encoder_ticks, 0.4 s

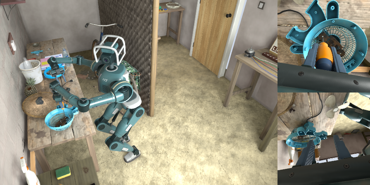R joints 60 71 -39 99 124 -99 -62, 399 -296 247, -10 65 -76, -99 -11 3, 46. L joints 91 2 -78 71 90 -103 50, 476 -43 194, -5 1 -100, 32 95 -1, 28. Torso joints 256. Base. Camera 596 1409 1349, -40 -68 -62, -86 51 -1
2729,2855,1605,3173,3454,923,1348,46,3087,2072,1158,2851,3072,872,2621,28,256,0,0,2048

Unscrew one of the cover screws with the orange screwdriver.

2729,2855,1605,3174,3454,923,1348,46,3089,2072,1155,2858,3050,864,2054,0,256,0,0,2048
